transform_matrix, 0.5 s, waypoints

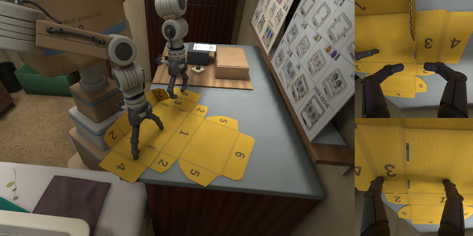R 483 -114 16, 18 4 -98, -17 99 1, 126, tips 0 -75 146, 0 74 147. L 450 87 70, 14 -8 -99, -18 98 -11, 39, tips 0 28 130, 0 -28 131. Base. Camera 844 -422 535, -46 58 -67, 78 62 1
right matrix: -0.969 -0.167 0.182 0.483 -0.163 0.986 0.036 -0.114 -0.186 0.005 -0.983 0.016; gripper: 0.126; thumb: 0.000 -0.075 0.146; index: 0.000 0.074 0.147
left matrix: -0.974 -0.177 0.144 0.450 -0.190 0.978 -0.081 0.087 -0.126 -0.107 -0.986 0.070; gripper: 0.039; thumb: 0.000 0.028 0.130; index: 0.000 -0.028 0.131
base: 0.000 0.000 0.000

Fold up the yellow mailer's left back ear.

right matrix: -0.968 -0.179 0.179 0.479 -0.183 0.983 -0.010 -0.118 -0.174 -0.042 -0.984 0.004; gripper: 0.117; thumb: 0.000 -0.071 0.147; index: 0.000 0.048 0.153
left matrix: -0.960 -0.177 0.217 0.515 -0.195 0.979 -0.063 0.152 -0.202 -0.103 -0.974 0.028; index: 0.000 -0.028 0.130
